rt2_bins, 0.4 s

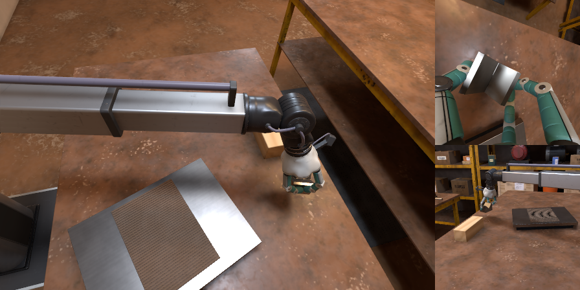R 988 -288 106, 30 -28 -91, -34 -92 17, 49, tips 0 -70 145, 7 11 143, -9 11 143. Camera 673 -483 677, 17 54 -82, 97 -24 4

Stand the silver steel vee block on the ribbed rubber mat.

0 128 128 127 129 128 128 193 128 128 128 130 128 129 127 127 128
